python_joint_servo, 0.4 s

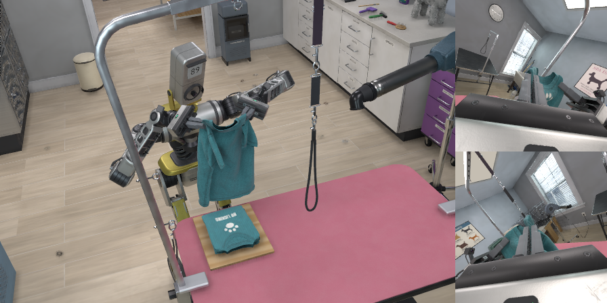R joints 89 36 -38 107 -136 59 60, 531 -114 1396, 87 46 16, 48 -79 -38, 4. L joints 133 40 -105 95 35 -10 -75, 556 35 1390, 70 -69 18, -71 -64 30, 4. Torso joints 374. Base. Camera 1774 -573 2189, -75 33 -57, 45 89 -8
right.servo_j([1.562, 0.628, -0.663, 1.866, -2.373, 1.025, 1.051])
right.gripper.move(0.004)
left.servo_j([2.314, 0.690, -1.826, 1.653, 0.602, -0.168, -1.311])
left.gripper.move(0.004)
torso.move(0.374)
base.move(0.000, 0.000, 0.000)

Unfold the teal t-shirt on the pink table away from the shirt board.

right.servo_j([1.597, 0.576, -0.672, 1.987, -2.448, 1.192, 1.191])
right.gripper.move(0.000)
left.servo_j([2.489, 0.788, -1.981, 1.776, 0.702, -0.117, -1.315])
left.gripper.move(0.005)
